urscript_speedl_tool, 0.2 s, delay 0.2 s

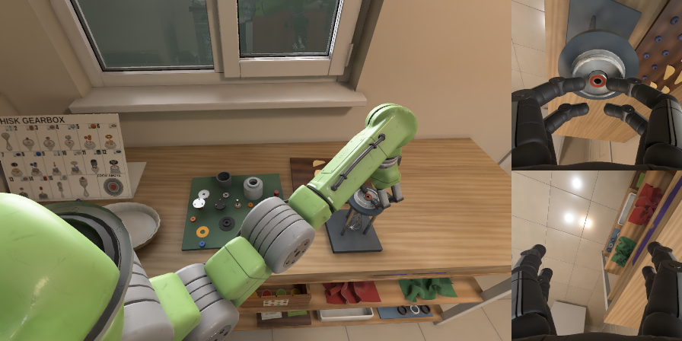R 581 527 108, 0 100 0, -38 0 93, 126, tips 18 -74 147, 18 74 147, -18 74 147, -18 -74 147. L 324 527 419, 24 97 8, -32 0 95, 22, tips 19 18 131, 18 -21 130, -18 -17 130, -18 17 130. Base. Head 28 46. Camera 712, 0 72 70, 100 0 0

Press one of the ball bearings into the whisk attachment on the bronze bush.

speedl(in_tool([0.000, 0.000, 0.000, 0.00, 0.00, 0.00]), a=5) # right
rq_move(0) # right
set_thumb([0.000, 0.000, 0.000]) # right
set_index([0.000, 0.000, 0.000]) # right
set_middle([0.000, 0.000, 0.000]) # right
set_ring([0.000, 0.000, 0.000]) # right
speedl(in_tool([-0.010, 0.004, -0.041, 0.00, 0.00, 0.00]), a=5) # left
rq_move(128) # left
set_thumb([0.000, 0.040, 0.037]) # left
set_index([0.000, -0.060, 0.081]) # left
set_middle([0.000, -0.058, 0.060]) # left
set_ring([0.000, 0.058, 0.060]) # left
set_base([0.000, 0.000, 0.00])
set_head([0.00, 0.00])
